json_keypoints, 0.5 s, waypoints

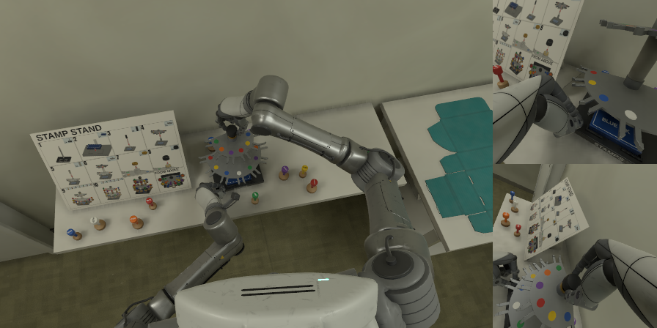R 638 -69 241, -1 0 -100, 61 80 -1, 16, tips 15 29 134, 17 74 135, 7 47 74, -11 43 67. L 552 3 32, 46 -47 -76, -71 -70 0, 0, tips 18 -44 133, 18 -54 135, 7 -49 68, -11 -46 60. Base. Camera 81 28 1144, 43 -11 -90, -25 -97 0
{"right": {"points": [638.8, -69.0, 360.6, 626.9, -83.7, 240.8, 648.6, -55.3, 240.4], "thumb": [15.0, 28.9, 133.7], "index": [16.7, 74.3, 135.2], "middle": [7.0, 47.5, 74.5], "ring": [-10.7, 43.2, 66.5]}, "left": {"points": [497.0, 58.5, 122.5, 544.9, -4.5, 31.7, 559.1, 9.6, 31.7], "thumb": [17.6, -44.4, 133.2], "index": [18.1, -54.5, 135.2], "middle": [7.0, -48.5, 67.6], "ring": [-10.7, -46.4, 60.1]}, "base": [0.0, 0.0, 0.000]}

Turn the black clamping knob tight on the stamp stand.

{"right": {"points": [639.1, -68.9, 361.7, 628.8, -67.6, 241.7, 649.4, -68.8, 241.7], "thumb": [16.5, 48.3, 127.8], "index": [19.0, 52.7, 129.3], "middle": [7.1, 47.5, 68.7], "ring": [-10.7, 44.8, 61.2]}, "left": {"points": [498.5, 60.2, 115.0, 546.0, -1.7, 23.3, 560.2, 12.5, 23.3], "thumb": [19.6, -64.4, 125.3], "index": [22.1, -34.2, 126.0], "middle": [7.0, -48.5, 67.9], "ring": [-10.7, -45.6, 60.6]}, "base": [-0.1, -0.1, -0.001]}
